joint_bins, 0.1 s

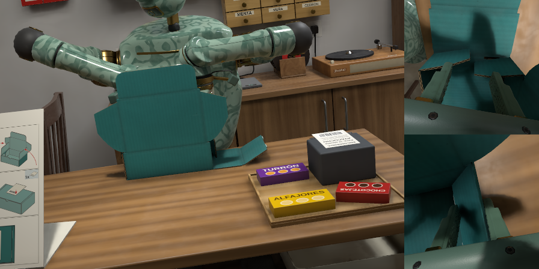R joints 136 33 -124 127 -134 76 79, 524 -142 892, 52 -1 -85, -2 -100 0, 34. L joints 116 22 -93 98 -116 110 119, 510 62 919, 0 1 -100, 98 -19 0, 53. Torso joints 193. Base. Camera 1850 64 1300, -96 -1 -28, 3 99 -13

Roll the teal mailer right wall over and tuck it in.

127 129 127 128 126 127 128 68 128 128 128 128 128 128 128 125 128 128 128 128
